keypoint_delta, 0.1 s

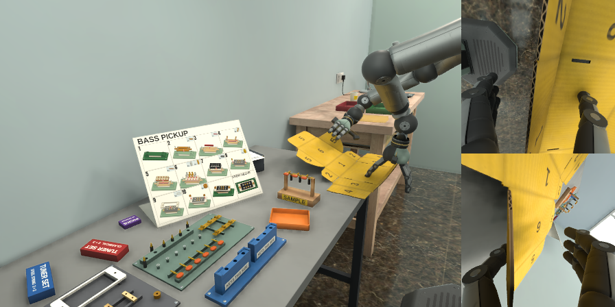R 443 417 1447, -70 36 -61, 23 -70 -68, 87, tips 0 -54 145, 23 51 146, 0 51 146, -23 51 146. L 599 512 1171, -12 99 9, -81 -15 57, 126, tips 0 77 144, 23 -74 147, 0 -74 147, -23 -74 147. Base. Camera 516, -1 31 95, 100 4 0

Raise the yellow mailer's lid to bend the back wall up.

R517457490503497491519516492t500501500i500501500m500501500r500500500 L499510501521516483510490488t500470508i500500500m500501500r500501500 B500500500
